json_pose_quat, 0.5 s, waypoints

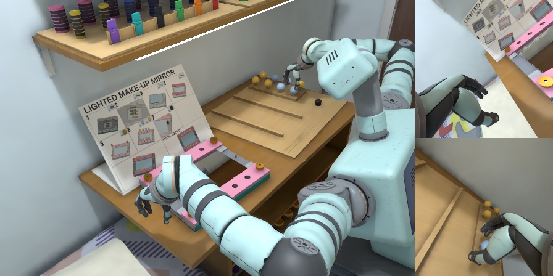R 549 -451 103, 0 1 -100, 91 -41 0, 44, tips 13 11 104, 17 67 105, 4 67 105. L 467 425 138, 0 0 -100, -100 -8 0, 42, tips 12 -12 104, 18 -66 105, 3 -67 105. Base. Camera -12 802 754, 53 -64 -56, -79 -61 -5
{"right": {"position": [0.549, -0.451, 0.103], "rotation": [0.003, -0.838, -0.545, 0.000], "gripper": 0.044, "thumb": [0.013, 0.011, 0.104], "index": [0.017, 0.067, 0.105], "middle": [0.004, 0.067, 0.105]}, "left": {"position": [0.467, 0.425, 0.138], "rotation": [0.003, 0.735, -0.678, 0.000], "gripper": 0.042, "thumb": [0.012, -0.012, 0.104], "index": [0.018, -0.066, 0.105], "middle": [0.003, -0.067, 0.105]}, "base": [0.000, 0.000, 0.000]}

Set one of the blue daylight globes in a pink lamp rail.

{"right": {"position": [0.568, -0.511, 0.095], "rotation": [-0.002, -0.844, -0.536, -0.001], "index": [0.017, 0.068, 0.105]}, "left": {"position": [0.468, 0.424, 0.138], "thumb": [0.012, -0.013, 0.105]}}
